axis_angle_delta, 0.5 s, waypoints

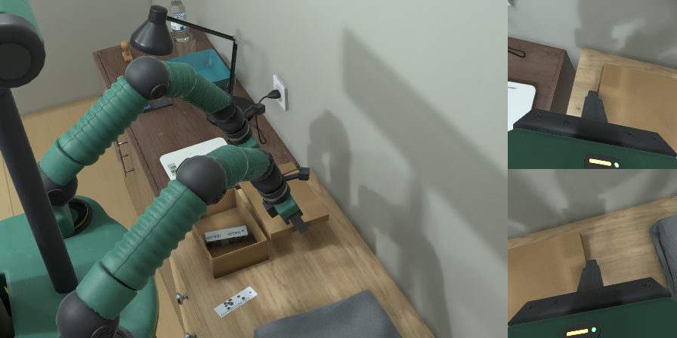R 601 88 955, 39 -2 -92, -2 -100 1, 0. L 604 337 958, 39 1 -92, -1 -100 -1, 0. Camera 115 -1024 2193, 24 72 -65, 93 -37 -7

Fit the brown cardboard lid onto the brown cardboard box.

right position: -10.8 1.0 1.3; rotation: 0.65 0.75 0.15 0.6
left position: -11.3 0.2 1.2; rotation: -0.76 0.00 -0.65 1.3
